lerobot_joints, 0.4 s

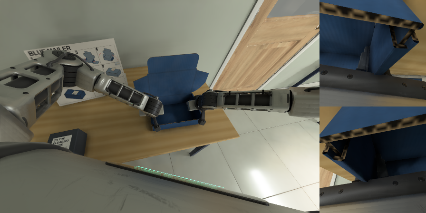R joints 77 30 -117 97 41 -50 71, 484 -102 26, 45 10 -89, -36 93 -8, 16. L joints 73 27 -116 109 39 -79 118, 396 129 23, 40 21 -89, -33 94 7, 15. Torso joints 456. Base. Head 12 56. Camera 105 15 537, 55 12 -83, 21 -98 0
{"right_j1.pos": 77.2, "right_j2.pos": 29.7, "right_j3.pos": -116.9, "right_j4.pos": 96.7, "right_j5.pos": 40.8, "right_j6.pos": -50.0, "right_j7.pos": 71.3, "right_grip.pos": 15, "left_j1.pos": 72.9, "left_j2.pos": 27.2, "left_j3.pos": -116.3, "left_j4.pos": 109.2, "left_j5.pos": 38.9, "left_j6.pos": -79.5, "left_j7.pos": 117.7, "left_grip.pos": 14, "t1.pos": 455.7, "forward.pos": 0.0, "left.pos": 0.0, "turn_left.pos": 0.0, "pan.pos": 11.9, "tilt.pos": 56.1}

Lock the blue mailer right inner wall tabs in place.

{"right_j1.pos": 76.9, "right_j2.pos": 30.9, "right_j3.pos": -116.7, "right_j4.pos": 97.5, "right_j5.pos": 39.8, "right_j6.pos": -48.2, "right_j7.pos": 73.1, "right_grip.pos": 0, "left_j1.pos": 72.5, "left_j2.pos": 28.2, "left_j3.pos": -116.4, "left_j4.pos": 110.9, "left_j5.pos": 35.5, "left_j6.pos": -79.5, "left_j7.pos": 120.4, "left_grip.pos": 0, "t1.pos": 452.9, "forward.pos": 0.0, "left.pos": 0.0, "turn_left.pos": 0.0, "pan.pos": 11.9, "tilt.pos": 56.1}
